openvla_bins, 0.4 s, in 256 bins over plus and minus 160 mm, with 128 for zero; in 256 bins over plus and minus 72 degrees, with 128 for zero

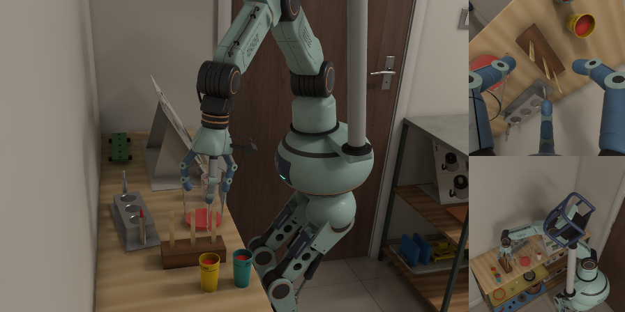R -62 76 1066, -12 95 29, -77 9 -63, 79, tips 0 -52 147, 39 22 147, -39 22 147. Base. Camera 697, 3 -91 -41

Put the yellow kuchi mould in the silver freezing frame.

133 186 89 122 108 126 89 128 137 126 113 120 125 140 121 125 128 128 128
